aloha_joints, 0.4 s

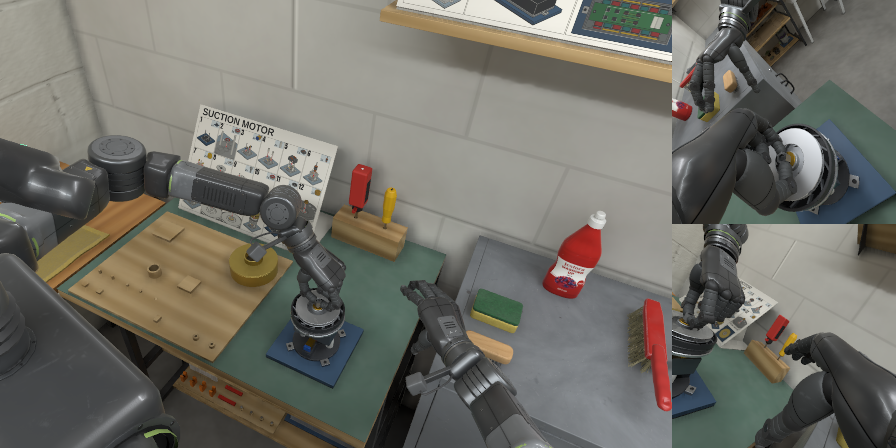R joints 94 55 -125 88 -137 -28 -134, 554 -190 153, 34 55 -76, 50 58 64, 96, tips 15 -12 123, 21 106 124, 4 106 125, -13 107 122, -28 104 102. L joints 87 24 -96 86 103 -48 -29, 479 -21 130, 0 0 -100, -12 99 0, 1, tips 17 -34 106, 18 -57 108, 7 -44 64, -9 -41 57, -21 -41 52. Torso joints 318. Base. Camera -24 -387 868, 63 43 -64, 61 -79 7
[1.514, 0.425, -1.680, 1.499, 1.806, -0.838, -0.505, 0.01, 0.017, -0.034, 0.106, 0.018, -0.057, 0.108, 0.007, -0.044, 0.064, -0.009, -0.041, 0.057, -0.021, -0.041, 0.052, 1.647, 0.962, -2.189, 1.543, -2.392, -0.497, -2.343, 1.00, 0.015, -0.012, 0.123, 0.021, 0.106, 0.124, 0.004, 0.106, 0.125, -0.013, 0.107, 0.122, -0.028, 0.104, 0.102, 0.318, 0.000, 0.000, 0.000]

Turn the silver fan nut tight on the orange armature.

[1.422, 0.169, -1.493, 1.008, 2.048, -1.459, -1.507, 0.00, 0.018, -0.040, 0.103, 0.019, -0.050, 0.104, 0.007, -0.045, 0.062, -0.010, -0.044, 0.056, -0.021, -0.041, 0.052, 1.648, 0.962, -2.190, 1.544, -2.393, -0.497, -2.342, 1.00, 0.015, -0.012, 0.123, 0.021, 0.106, 0.124, 0.004, 0.106, 0.125, -0.013, 0.107, 0.122, -0.028, 0.104, 0.102, 0.318, 0.000, 0.000, 0.000]
